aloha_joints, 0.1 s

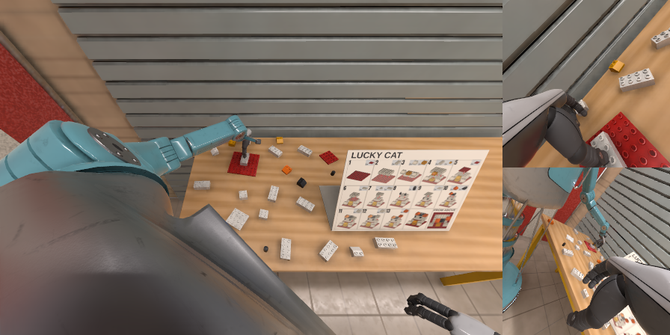R joints 3 50 -11 114 88 -70 -60, 341 -231 151, 3 17 -98, 17 97 18, 60, tips 15 10 125, 21 84 126, 4 85 125. L joints 23 44 -22 71 23 -53 48, 506 491 41, -2 -3 -100, -82 -58 4, 50, tips 16 -1 124, 15 -89 126, 6 -44 74. Torso joints 372. Base. Head 45 52. Camera 98 50 661, 44 44 -79, 71 -71 0
[0.407, 0.759, -0.389, 1.239, 0.398, -0.929, 0.835, 0.52, 0.016, -0.001, 0.124, 0.015, -0.089, 0.126, 0.006, -0.044, 0.074, 0.061, 0.872, -0.197, 1.996, 1.537, -1.215, -1.039, 0.62, 0.015, 0.010, 0.125, 0.021, 0.084, 0.126, 0.004, 0.085, 0.125, 0.372, 0.000, 0.000, 0.000, 0.786, 0.908]

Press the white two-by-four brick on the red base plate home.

[0.371, 0.746, -0.388, 1.263, 0.313, -0.909, 0.894, 0.34, 0.016, -0.012, 0.125, 0.015, -0.089, 0.126, 0.006, -0.044, 0.074, 0.068, 0.872, -0.199, 1.998, 1.534, -1.218, -1.032, 0.62, 0.015, 0.009, 0.125, 0.021, 0.084, 0.126, 0.004, 0.085, 0.125, 0.371, 0.000, 0.000, 0.001, 0.785, 0.909]
